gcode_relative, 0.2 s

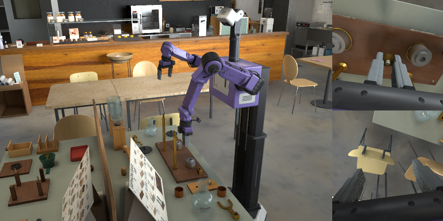R 360 -422 390, 7 -13 -99, 89 45 0, 94. L 402 117 115, 0 0 -100, 2 100 0, 20. Base. Camera 959 1553 917, -27 -89 -36, -95 30 -2

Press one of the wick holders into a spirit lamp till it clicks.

T2 G91 G1 X1.1 Y-47.4 Z-0.5 A-0.1 B-0.2 C-0.4 S0.0
